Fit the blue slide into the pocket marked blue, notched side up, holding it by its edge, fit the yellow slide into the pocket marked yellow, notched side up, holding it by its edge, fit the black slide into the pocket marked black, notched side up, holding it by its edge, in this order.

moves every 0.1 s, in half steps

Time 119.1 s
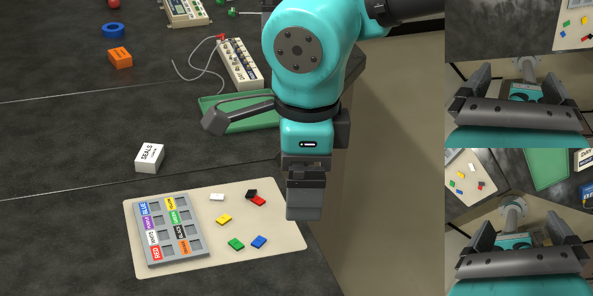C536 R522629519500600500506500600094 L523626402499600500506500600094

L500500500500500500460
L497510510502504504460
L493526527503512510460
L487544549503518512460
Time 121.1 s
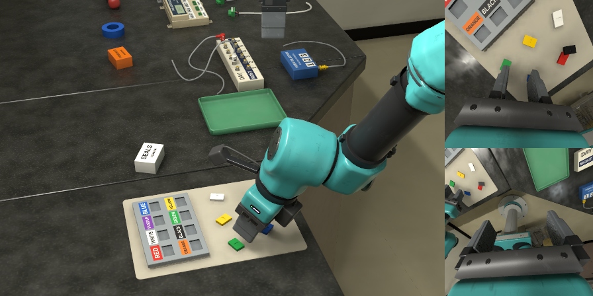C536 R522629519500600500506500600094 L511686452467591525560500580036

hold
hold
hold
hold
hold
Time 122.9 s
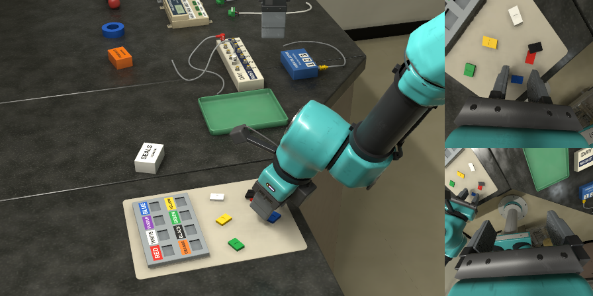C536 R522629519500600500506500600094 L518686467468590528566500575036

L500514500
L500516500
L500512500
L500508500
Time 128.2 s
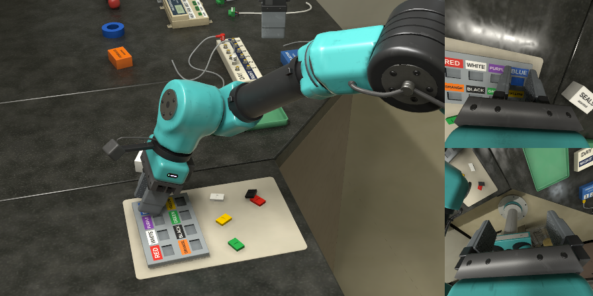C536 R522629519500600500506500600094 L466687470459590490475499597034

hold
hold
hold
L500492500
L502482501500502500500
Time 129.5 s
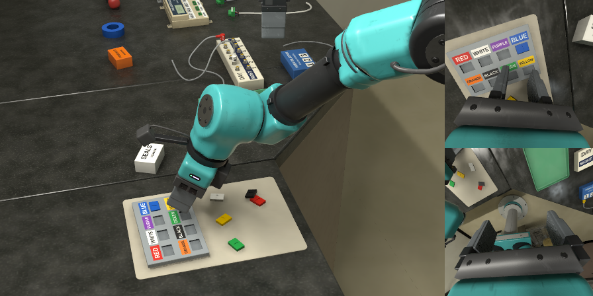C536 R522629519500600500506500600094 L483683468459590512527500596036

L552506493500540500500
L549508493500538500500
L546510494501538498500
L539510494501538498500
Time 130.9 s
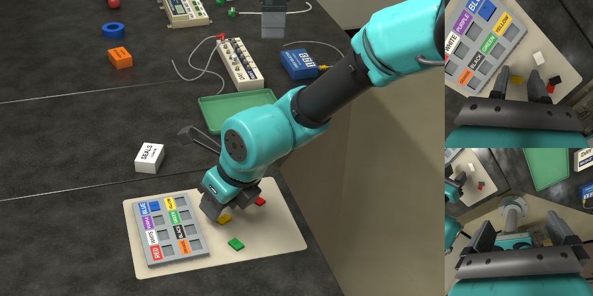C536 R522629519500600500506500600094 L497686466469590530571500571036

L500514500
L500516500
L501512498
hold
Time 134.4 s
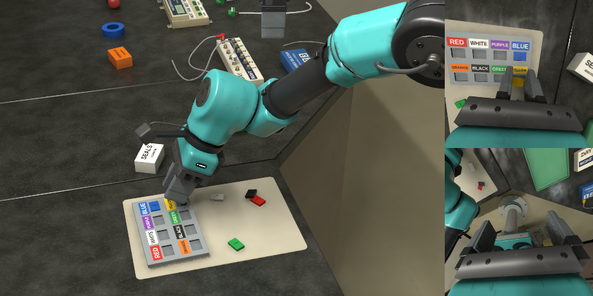C536 R522629519500600500506500600094 L478684473454588490482502598023

L496504502499474502500
hold
L500500500
hold
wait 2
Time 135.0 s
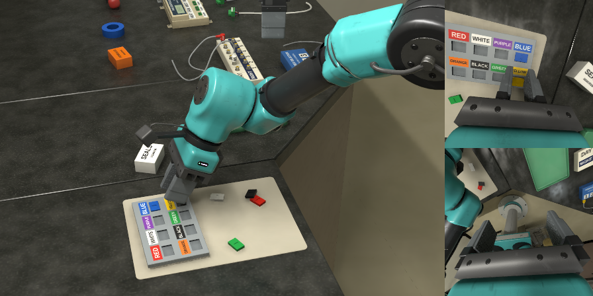C536 R522629519500600500506500600094 L477685473454588486474502597023

hold
L500506500
L498512499
L498512499
L500508500
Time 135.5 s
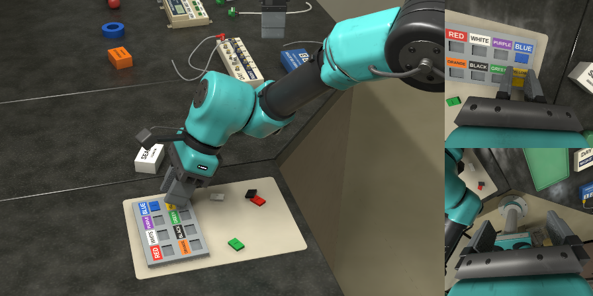C536 R522629519500600500506500600094 L477686473454588486474503597023

L500504503
L500502503501500498500
L502504501505500493500
L500504497509500491500
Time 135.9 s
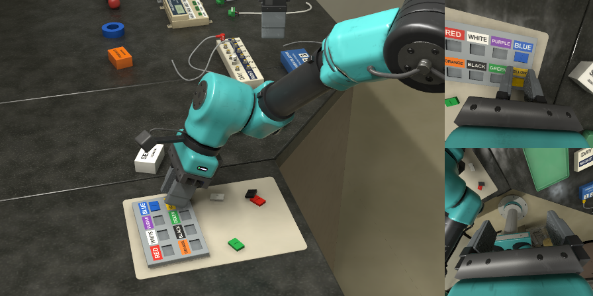C536 R522629519500600500506500600094 L477687473455588486474502597023

L498504499507500493500
hold
hold
hold
hold
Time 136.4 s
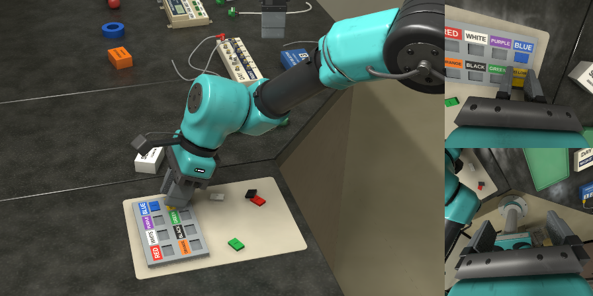C536 R522629519500600500506500600094 L477687473459591490474499597023

L500502500500500500513
hold
hold
hold
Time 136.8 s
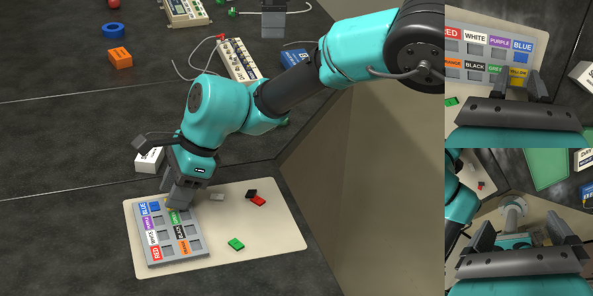C536 R522629519500600500506500600094 L477687473459591490474499597036

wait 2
L500492497
L503482500500502500500
L516480504498512496500
L535486510494524491500
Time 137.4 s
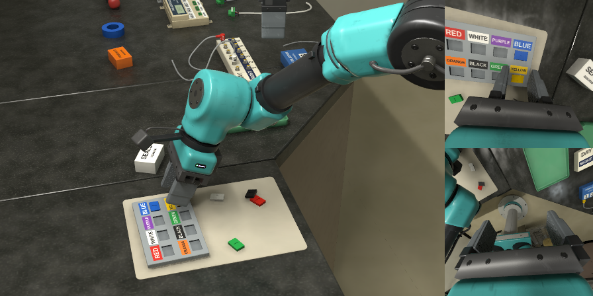C536 R522629519500600500506500600094 L479685473460591491478500598036

L556490515493528490500
L570494518492530487500
L579498517492530487500
L579502520494528488500
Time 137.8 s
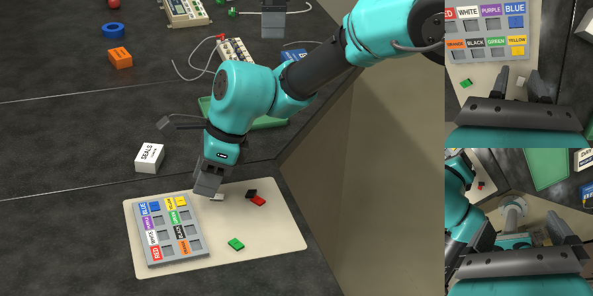C536 R522629519500600500506500600094 L491683476465594493498506600036

L573508518494528488500
L561512514494530488500
L545512510492530487500
L529510508494526488500
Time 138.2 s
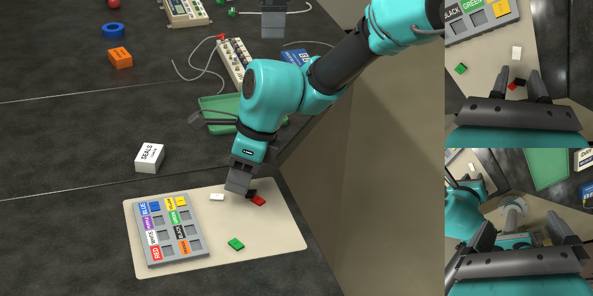C536 R522629519500600500506500600094 L506685480473596495524511597036

L515508503496516492500
L504502501
hold
L500500500
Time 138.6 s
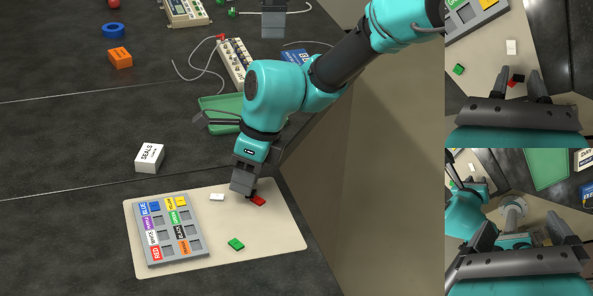C536 R522629519500600500506500600094 L508686481476597495531512594036

hold
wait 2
L499508502501500498500
L499516502
L499516502
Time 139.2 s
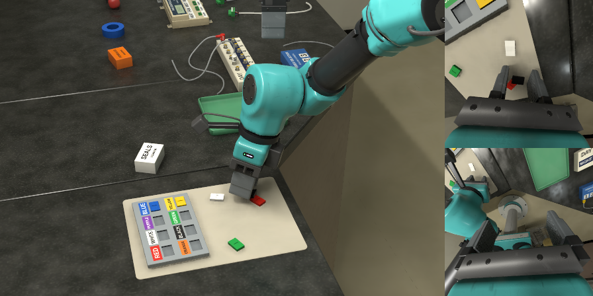C536 R522629519500600500506500600094 L508689481477597496531512594036

L499512502
hold
L500502500
L500500500502502501484
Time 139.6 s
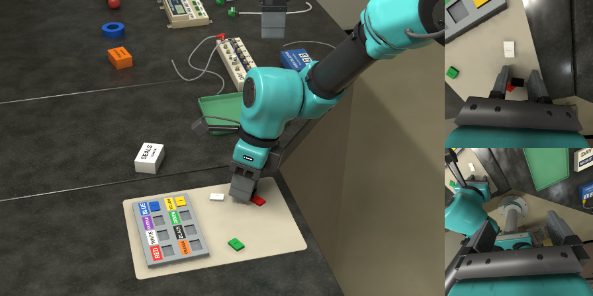C536 R522629519500600500506500600094 L508690481476597496531511594035

hold
L500500500500500500500
hold
hold
L500500500500500500496
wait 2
L500490500
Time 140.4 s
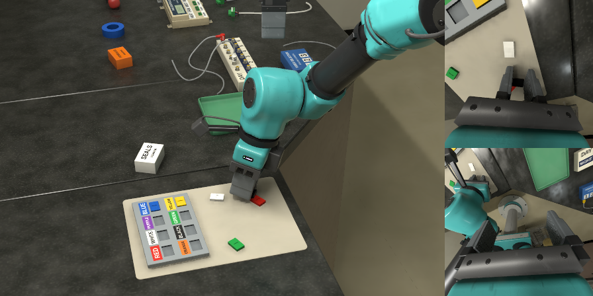C536 R522629519500600500506500600094 L508690481476597496531511594023

L500480497500498500500
L488478486503488507500
L469482471503476512500
L452486453505472513500
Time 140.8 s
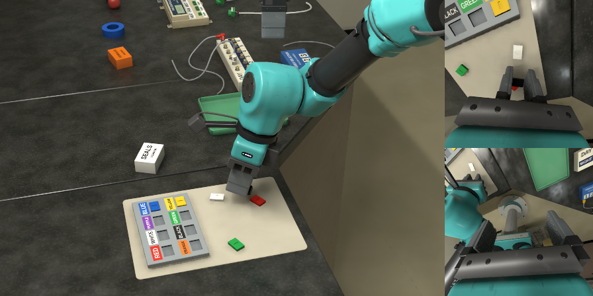C536 R522629519500600500506500600094 L506686479473596496525511596023

L442488441504472515500
L433492432504470515500
L431494431504470515500
L438500439506472516500
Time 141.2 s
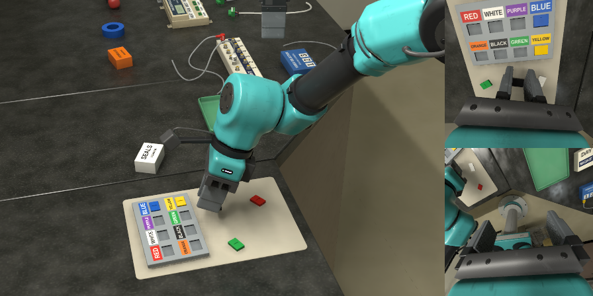C536 R522629519500600500506500600094 L491684464464593491499509600023

L448504448506472516500
L464506462504472515500
L476506475504474515500
L488506489503484510500
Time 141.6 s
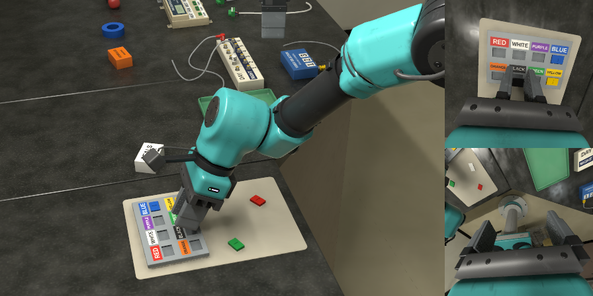C536 R522629519500600500506500600094 L482684455456589486477504597023

L496504495500494503500
L500500500
hold
hold
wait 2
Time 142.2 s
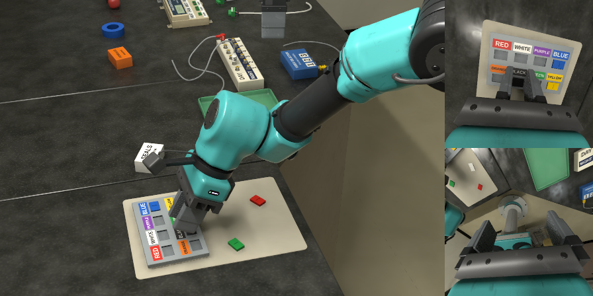C536 R522629519500600500506500600094 L482685455455588485475503597023

L502506501500500503500
L502510501
L500510500
L500506500
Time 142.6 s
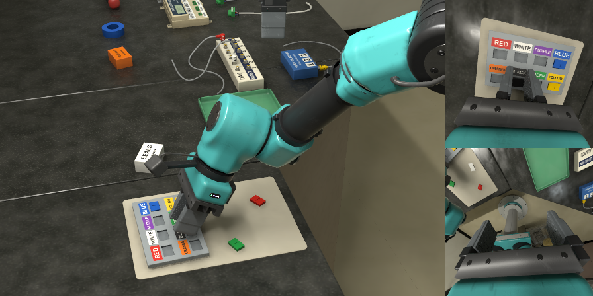C536 R522629519500600500506500600094 L482687455454587485475503597023

hold
hold
L501502498505500496500
L501502498509500491500
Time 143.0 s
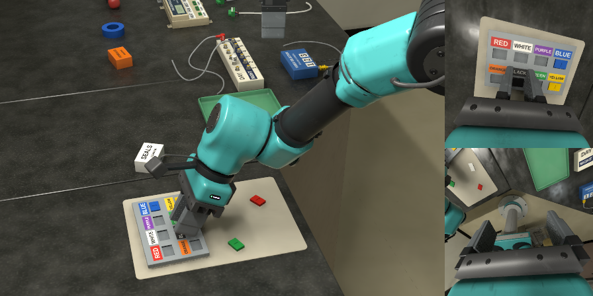C536 R522629519500600500506500600094 L482687455455588487475501597023

L500502500506500495500
hold
hold
hold
hold
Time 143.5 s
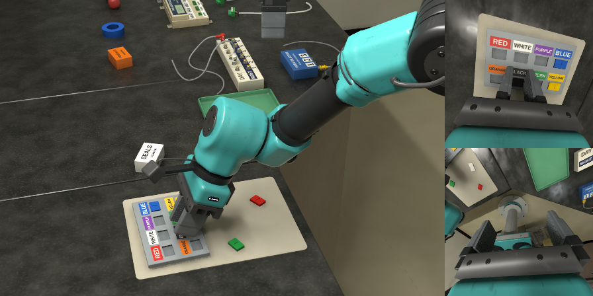C536 R522629519500600500506500600094 L482687455457590489475499597023

L500500500500500500513
hold
hold
hold
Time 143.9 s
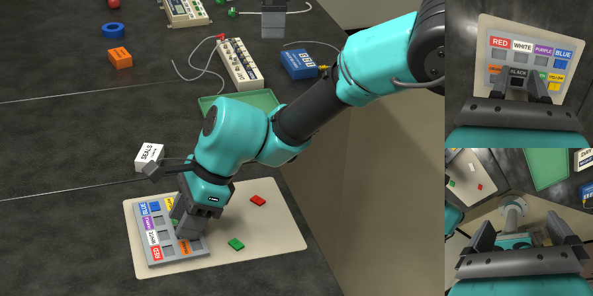C536 R522629519500600500506500600094 L482687455457590489475499597036

L500494500
L500482500
L504468498
L512458497
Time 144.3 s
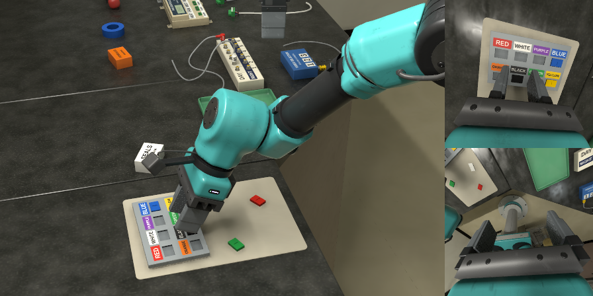C536 R522629519500600500506500600094 L483682454457589489475499597036

L525442493
L533420489
L535412488
L533420492
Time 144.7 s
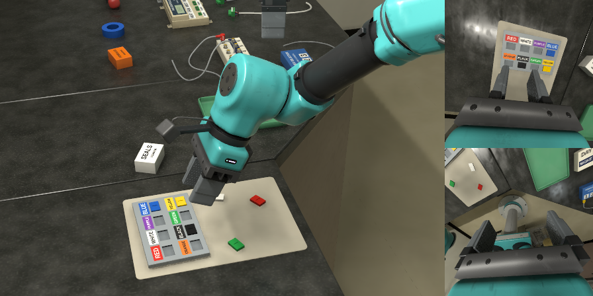C536 R522629519500600500506500600094 L490666452456589490475499597036

L527436493
L522456494
L515476496
hold
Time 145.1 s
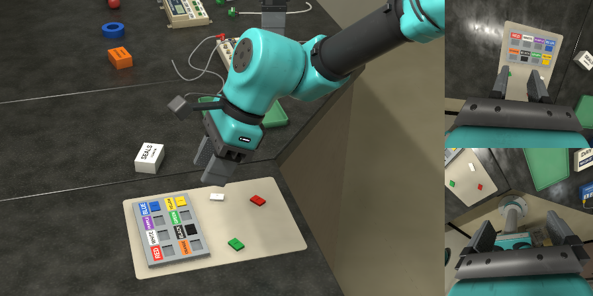C536 R522629519500600500506500600094 L494658451457589489475499597036

L500498500
hold
hold
hold
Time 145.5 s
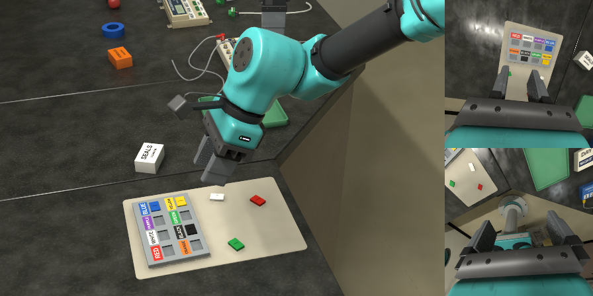C536 R522629519500600500506500600094 L494657451457590489475499597036

hold
hold
hold
hold
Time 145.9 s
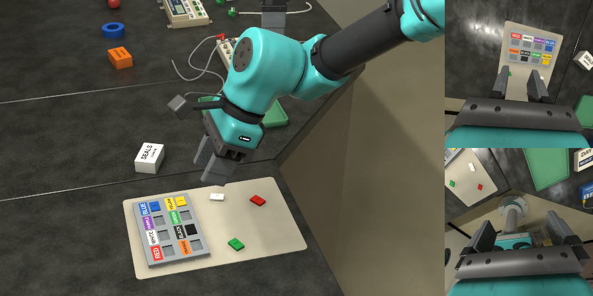C536 R522629519500600500506500600094 L494657451457590489475499597036

done
